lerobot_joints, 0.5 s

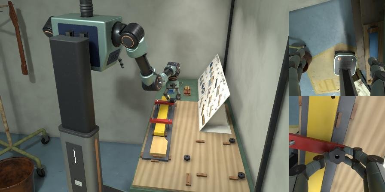R joints 20 9 74 8 -94 56, 528 -310 114, 0 0 -100, 52 -86 0, 25, tips 0 -22 145, 12 21 146, -12 19 146. L joints 38 -7 76 -6 -114 92, 593 181 278, 0 0 -100, 0 -100 0, 126, tips 0 75 145, 12 -74 147, -12 -74 147. Torso joints 890. Base. Camera -1102 -833 936, 83 37 -42, 41 -91 0
{"right_j1.pos": 20.1, "right_j2.pos": 9.2, "right_j3.pos": 73.9, "right_j4.pos": 8.5, "right_j5.pos": -94.1, "right_j6.pos": 56.2, "right_grip.pos": 20, "right_thumb_x.pos": 0.0, "right_thumb_y.pos": -22.2, "right_thumb_z.pos": 145.1, "right_index_x.pos": 11.5, "right_index_y.pos": 21.2, "right_index_z.pos": 146.4, "right_middle_x.pos": -11.5, "right_middle_y.pos": 19.0, "right_middle_z.pos": 146.4, "left_j1.pos": 37.9, "left_j2.pos": -7.4, "left_j3.pos": 76.5, "left_j4.pos": -6.4, "left_j5.pos": -114.2, "left_j6.pos": 91.8, "left_grip.pos": 100, "left_thumb_x.pos": 0.0, "left_thumb_y.pos": 75.1, "left_thumb_z.pos": 145.5, "left_index_x.pos": 11.5, "left_index_y.pos": -74.1, "left_index_z.pos": 146.5, "left_middle_x.pos": -11.5, "left_middle_y.pos": -74.1, "left_middle_z.pos": 146.5, "t1.pos": 890.4, "forward.pos": 0.0, "left.pos": 0.0, "turn_left.pos": 0.0}

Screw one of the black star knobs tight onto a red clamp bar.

{"right_j1.pos": 20.3, "right_j2.pos": 9.2, "right_j3.pos": 73.7, "right_j4.pos": 8.6, "right_j5.pos": -93.8, "right_j6.pos": 121.6, "right_grip.pos": 9, "right_thumb_x.pos": 0.0, "right_thumb_y.pos": -1.3, "right_thumb_z.pos": 136.4, "right_index_x.pos": 11.5, "right_index_y.pos": 3.6, "right_index_z.pos": 140.5, "right_middle_x.pos": -11.5, "right_middle_y.pos": 4.2, "right_middle_z.pos": 140.8, "left_j1.pos": 37.9, "left_j2.pos": -7.4, "left_j3.pos": 76.4, "left_j4.pos": -6.4, "left_j5.pos": -114.1, "left_j6.pos": 91.8, "left_grip.pos": 100, "left_thumb_x.pos": 0.0, "left_thumb_y.pos": 75.2, "left_thumb_z.pos": 145.4, "left_index_x.pos": 11.5, "left_index_y.pos": -74.1, "left_index_z.pos": 146.5, "left_middle_x.pos": -11.5, "left_middle_y.pos": -74.1, "left_middle_z.pos": 146.5, "t1.pos": 890.4, "forward.pos": 0.1, "left.pos": -0.1, "turn_left.pos": 0.0}
